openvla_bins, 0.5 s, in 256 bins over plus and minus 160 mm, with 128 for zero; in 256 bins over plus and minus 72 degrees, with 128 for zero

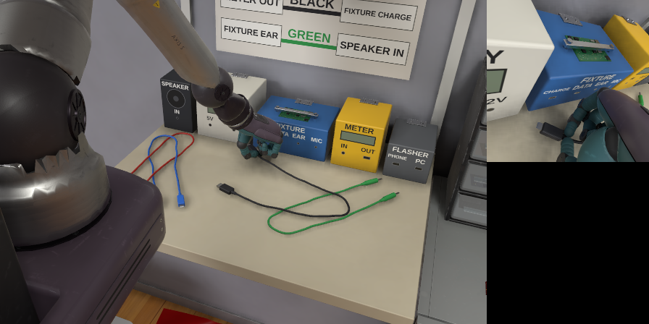R 34 -8 1046, -5 77 63, 93 -19 30, 0, tips 17 37 106, 19 53 108, 7 44 68, -10 41 60, -22 40 55. Base. Camera 579, 1 -83 -55

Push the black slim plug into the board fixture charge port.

126 130 125 126 140 136 0 128 128 128 128 128 128 128 128 129 128 128 129 128 128 128 128 128 128
